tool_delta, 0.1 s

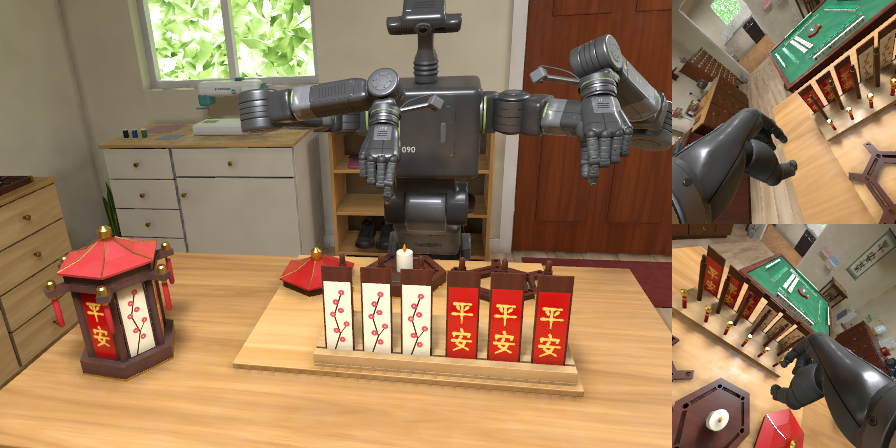R 86 347 1019, -2 100 -6, -19 -6 -98, 18, tips 15 23 124, 15 70 125, 6 43 74, -10 40 66, -21 39 60. L 438 299 929, -1 100 -6, 20 6 98, 18, tips 15 -24 124, 15 -70 126, 6 -43 74, -10 -40 66, -21 -39 59. Base. Camera 589, -2 37 93, 100 6 0

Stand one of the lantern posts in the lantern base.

R482551509499500500501t500499500i500500500m500500500r500500500l500500500 L500500500500500500501t500500500i500500500m500500499r500500500l500500500 B500500500
